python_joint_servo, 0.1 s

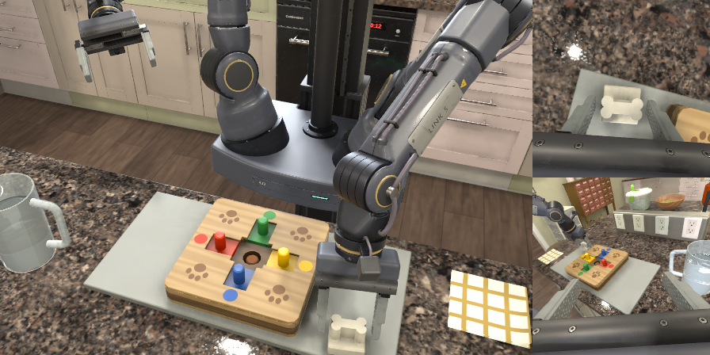R joints 41 -21 -19 122 51 85 68, 290 -318 256, 71 62 -34, 63 -77 -10, 110. L joints -1 31 8 99 -47 42 49, 547 200 49, 33 7 -94, 20 -98 0, 67. Torso joints 516. Camera 970 233 662, -73 -28 -63, -35 94 -1
right.servo_j([0.717, -0.369, -0.339, 2.127, 0.892, 1.478, 1.181])
right.gripper.move(0.110)
left.servo_j([-0.017, 0.545, 0.141, 1.722, -0.819, 0.734, 0.854])
left.gripper.move(0.067)
torso.move(0.516)

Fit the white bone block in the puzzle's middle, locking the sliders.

left.servo_j([-0.018, 0.547, 0.141, 1.719, -0.818, 0.736, 0.854])
left.gripper.move(0.027)
